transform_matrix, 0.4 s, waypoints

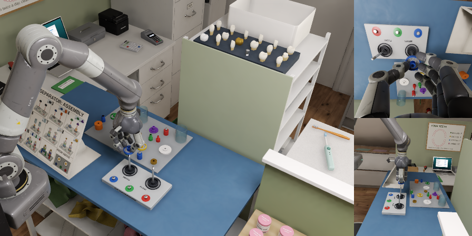R 488 -198 170, 1 3 -100, 16 99 4, 21, tips 0 -21 175, 30 16 177, 0 23 179, -30 16 177. Base. Camera -502 -842 1274, 71 31 -63, 44 -90 4
matrix: -0.987 0.159 0.011 0.488 0.160 0.987 0.034 -0.198 -0.006 0.035 -0.999 0.170; gripper: 0.021; thumb: 0.000 -0.021 0.175; index: 0.030 0.016 0.177; middle: 0.000 0.023 0.179; ring: -0.030 0.016 0.177
base: 0.000 0.000 0.000

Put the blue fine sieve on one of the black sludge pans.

matrix: -0.989 0.148 -0.006 0.487 0.148 0.989 0.025 -0.198 0.010 0.024 -1.000 0.126; gripper: 0.005; thumb: 0.000 -0.016 0.174; index: 0.030 0.017 0.177; middle: 0.000 0.017 0.177; ring: -0.030 0.017 0.177
